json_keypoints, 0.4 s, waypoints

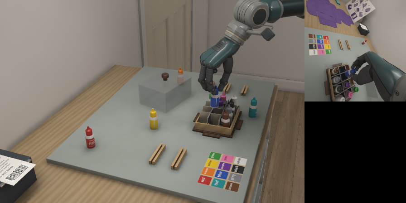R 431 -188 138, 1 0 -100, 70 71 1, 11, tips 15 33 124, 24 59 125, 6 60 125, -10 41 58, -22 41 52. Base. Camera 222 691 596, 37 -79 -48, -92 -40 -5
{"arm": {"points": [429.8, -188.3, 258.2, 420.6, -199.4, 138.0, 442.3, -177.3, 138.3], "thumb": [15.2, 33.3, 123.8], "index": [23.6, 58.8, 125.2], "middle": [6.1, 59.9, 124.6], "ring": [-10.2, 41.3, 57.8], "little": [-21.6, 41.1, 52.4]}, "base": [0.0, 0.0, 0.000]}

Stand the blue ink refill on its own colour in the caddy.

{"arm": {"points": [423.1, -195.0, 250.2, 417.0, -202.3, 130.1, 430.9, -188.0, 130.2], "thumb": [15.2, 38.3, 122.8], "index": [22.9, 56.2, 124.5], "middle": [6.0, 56.9, 123.3], "ring": [-10.5, 41.6, 57.5], "little": [-21.0, 40.7, 52.7]}, "base": [0.1, -0.1, 0.000]}
